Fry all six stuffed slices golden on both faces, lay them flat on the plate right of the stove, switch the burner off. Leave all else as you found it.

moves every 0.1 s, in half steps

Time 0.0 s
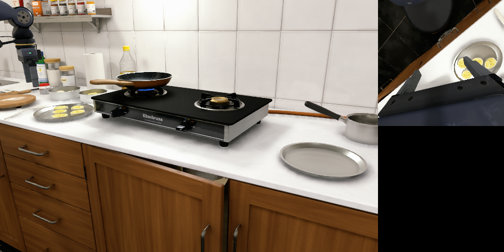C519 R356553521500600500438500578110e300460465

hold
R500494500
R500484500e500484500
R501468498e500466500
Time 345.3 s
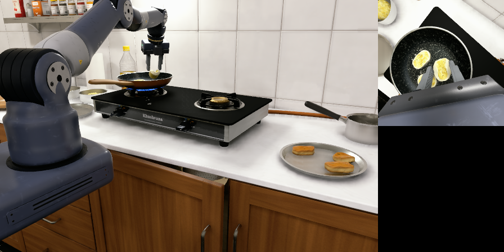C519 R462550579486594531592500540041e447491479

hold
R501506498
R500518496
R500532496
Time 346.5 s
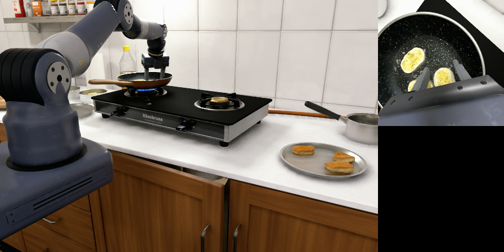C519 R461564579487594531592500540060e447493480

hold
hold
hold
R502488496
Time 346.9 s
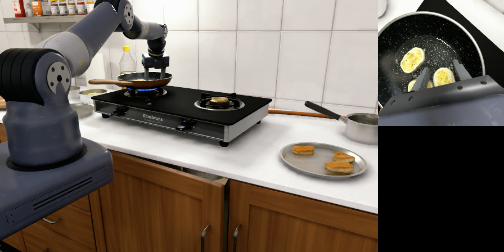C519 R461564579486594531592500540060e447493480

R500476496
R497462494502502501500
R490448490505506503540
R483432482510510503540
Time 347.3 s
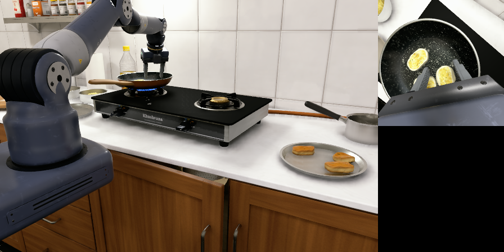C519 R460557579486593533592500538065e447487478

R476420473513514505539
R472426472515518506500
R472440472515518506500
R478456477512514504500
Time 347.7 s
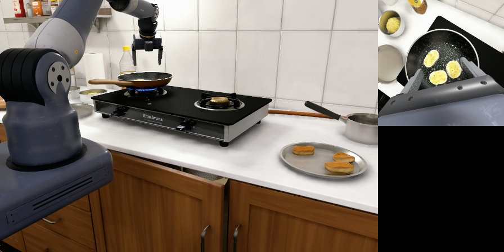C519 R455541573488589545596500526100e442468466

R486468484508508502500
R493484492504504500500
hold
hold
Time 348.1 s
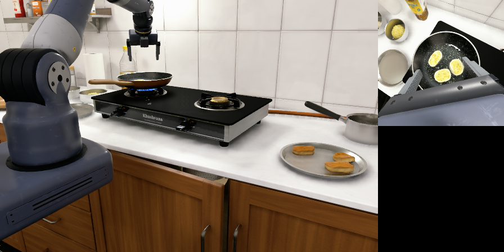C519 R453537572489587549597500522104e440463463

hold
hold
hold
hold
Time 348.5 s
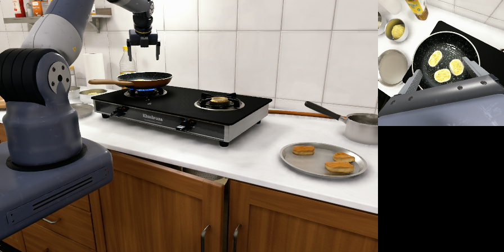C519 R453537572489587548597500522104e440463463

R502498496
hold
hold
hold
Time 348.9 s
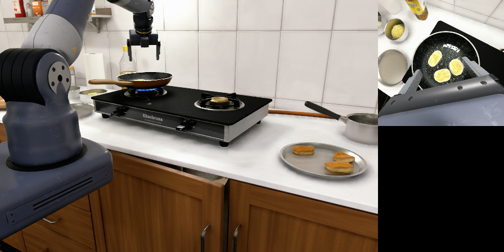C519 R453538572489587548597500522104e440463463

hold
hold
hold
hold
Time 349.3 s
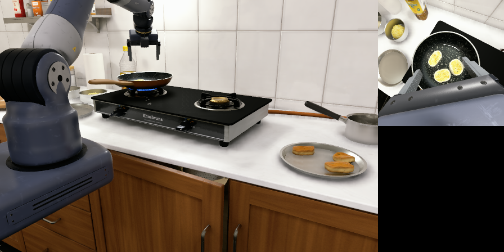C519 R453538572489587548597500522104e440463463

hold
hold
hold
hold
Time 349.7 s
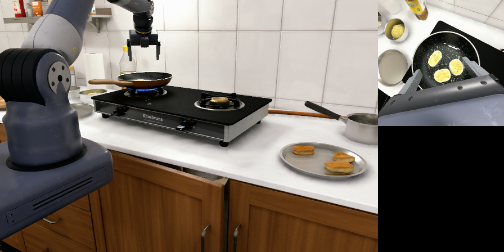C519 R453538572489587548597500522104e440463463

hold
hold
hold
hold
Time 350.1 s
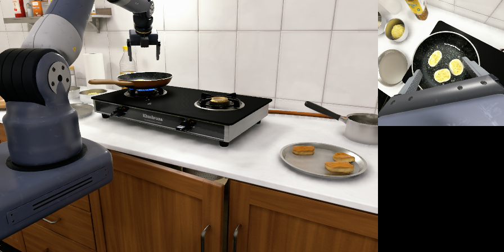C519 R453538572489587548597500522104e440463463

hold
hold
hold
hold
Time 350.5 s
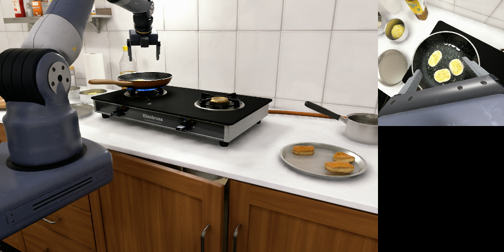C519 R453538572489587548597500522104e440463463

hold
hold
hold
hold
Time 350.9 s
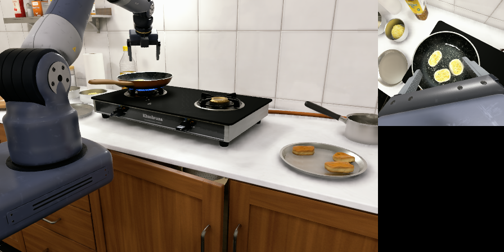C519 R453538572489587548597500522104e440463463

hold
hold
hold
hold
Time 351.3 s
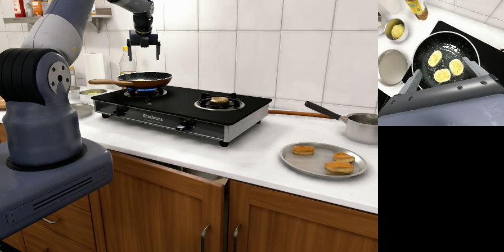C519 R453538572489587548597500522104e440463463

hold
hold
hold
hold
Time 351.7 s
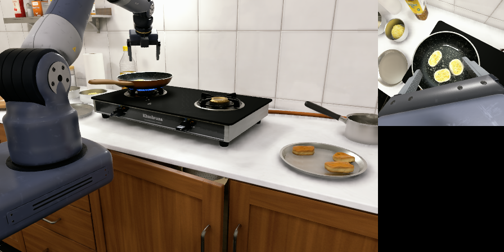C519 R453538572489587548597500522104e440463463

hold
hold
hold
hold
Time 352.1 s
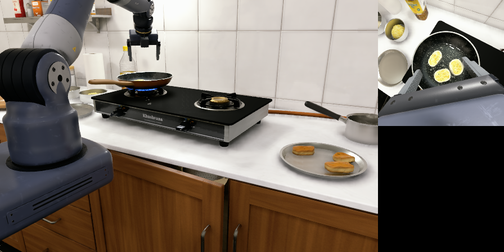C519 R453538572489587548597500522104e440463463

hold
hold
hold
hold
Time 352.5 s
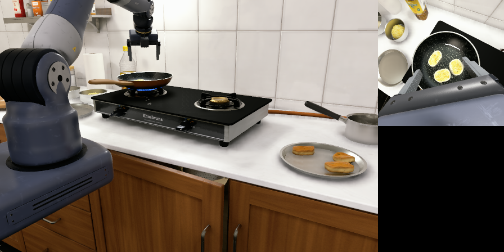C519 R453538572489587548597500522104e440463463

hold
hold
hold
hold
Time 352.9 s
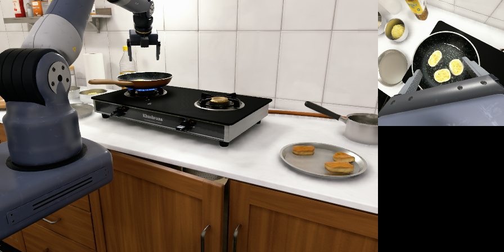C519 R453538572489587548597500522104e440463463

hold
hold
hold
hold
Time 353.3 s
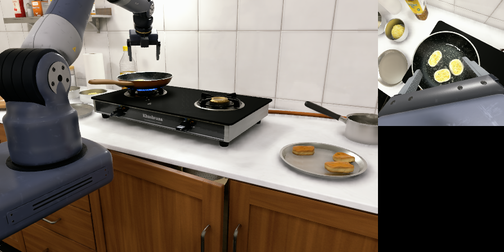C519 R453538572489587548597500522104e440463463

hold
hold
hold
hold
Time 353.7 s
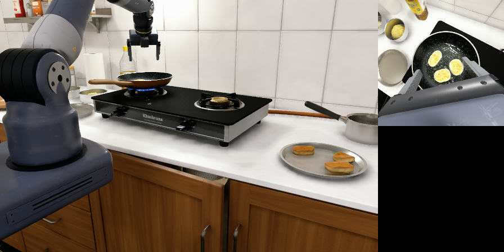C519 R453538572489587548597500522104e440463463

hold
hold
hold
hold
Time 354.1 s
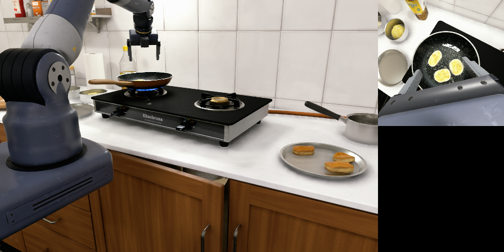C519 R453538572489587548597500522104e440463463

hold
hold
hold
hold
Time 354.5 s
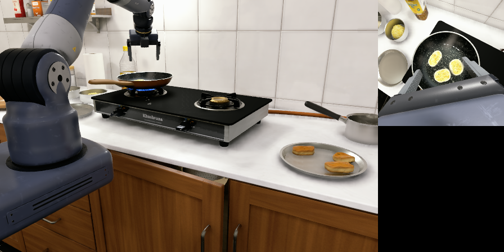C519 R453538572489587548597500522104e440463463

hold
hold
hold
hold
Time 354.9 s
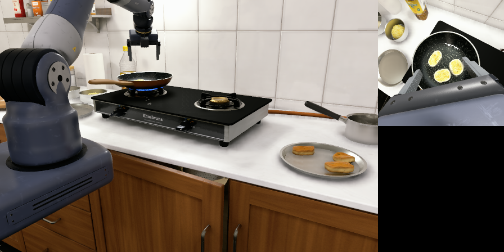C519 R453538572489587548597500522104e440463463

hold
hold
hold
hold
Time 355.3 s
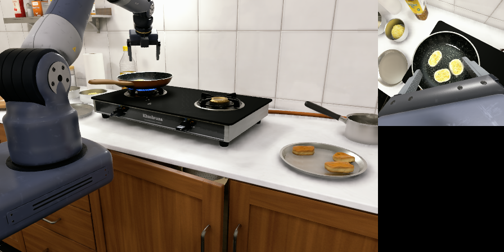C519 R453538572489587548597500522104e440463463

hold
hold
hold
hold
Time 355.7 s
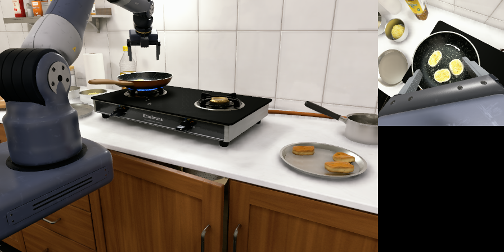C519 R453538572489587548597500522104e440463463

hold
hold
hold
hold
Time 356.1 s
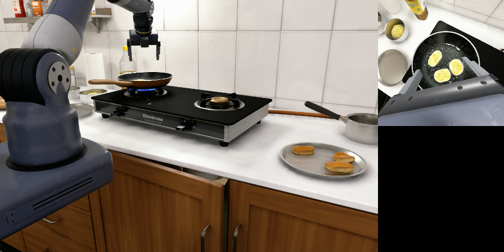C519 R453538572489587548597500522104e440463463

hold
hold
hold
hold
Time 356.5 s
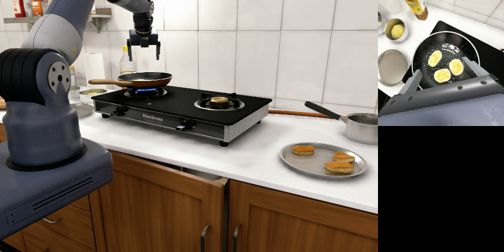C519 R453538572489587548597500522104e440463463

hold
hold
hold
hold
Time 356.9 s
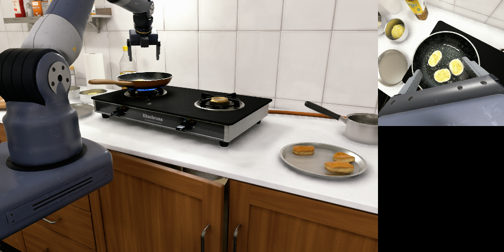C519 R453538572489587548597500522104e440463463

hold
hold
hold
hold
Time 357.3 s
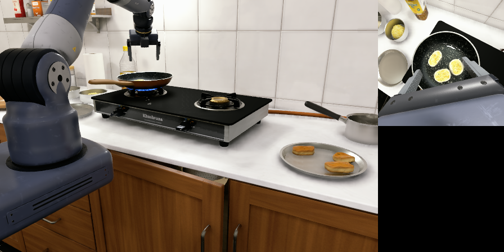C519 R453538572489587548597500522104e440463463

hold
hold
hold
hold
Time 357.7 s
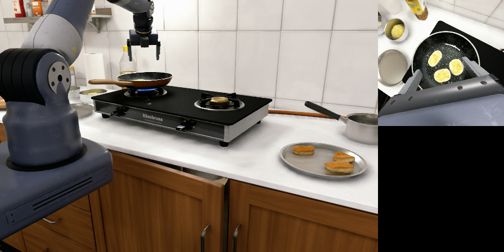C519 R453538572489587548597500522104e440463463

hold
hold
hold
hold
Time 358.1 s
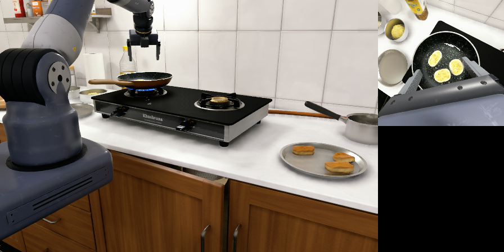C519 R453538572489587548597500522104e440463463

hold
hold
hold
hold
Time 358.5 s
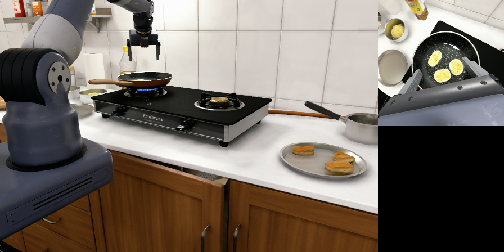C519 R453538572489587548597500522104e440463463

hold
hold
hold
hold
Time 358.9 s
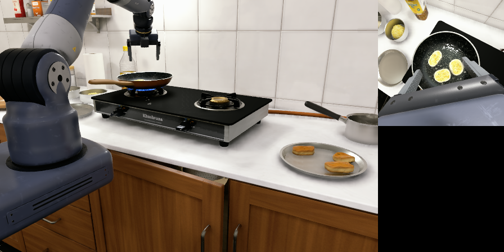C519 R453538572489587548597500522104e440463463

hold
hold
hold
hold
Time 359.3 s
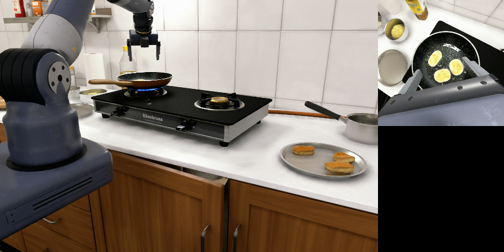C519 R453538572489587548597500522104e440463463

hold
hold
hold
hold
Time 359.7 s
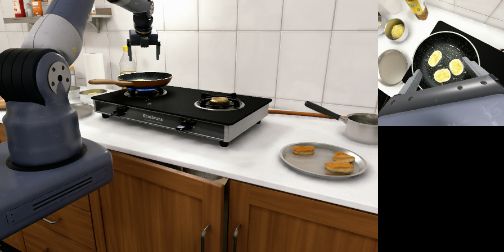C519 R453538572489587548597500522104e440463463

hold
hold
hold
hold
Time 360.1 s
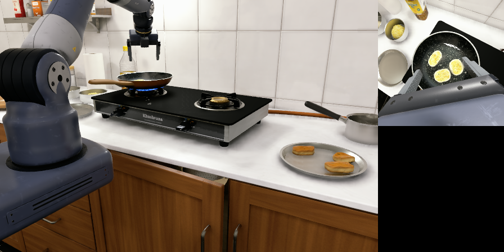C519 R453538572489587548597500522104e440463463

hold
hold
hold
hold
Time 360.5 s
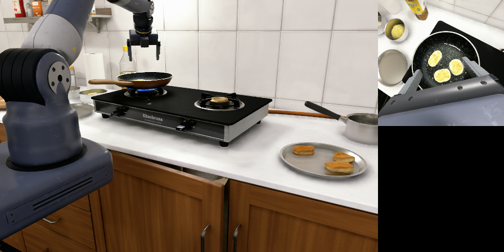C519 R453538572489587548597500522104e440463463

hold
hold
hold
hold
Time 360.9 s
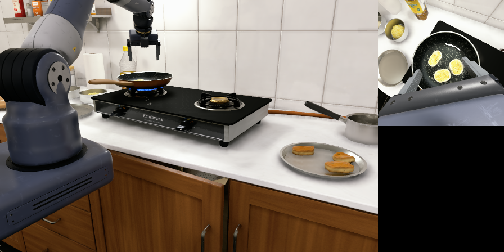C519 R453538572489587548597500522104e440463463

hold
hold
hold
hold
